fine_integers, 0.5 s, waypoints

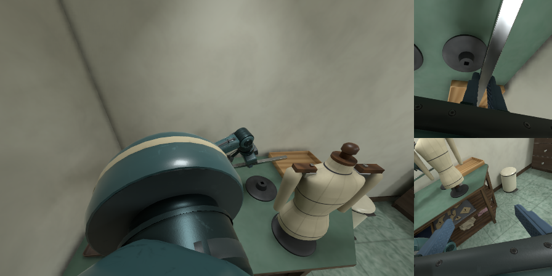R 320 -315 987, 57 71 -42, 75 -66 -9, 110. L 413 515 907, 39 16 -91, 9 97 21, 15. Base. Head 72 33. Camera 57 85 1394, 26 80 -54, 95 -30 0
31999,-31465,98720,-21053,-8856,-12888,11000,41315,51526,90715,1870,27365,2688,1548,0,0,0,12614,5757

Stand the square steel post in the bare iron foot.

31983,-31482,98723,-21051,-8855,-12890,11000,42908,51689,94367,8794,25060,6138,0,5,-5,2,12610,5757
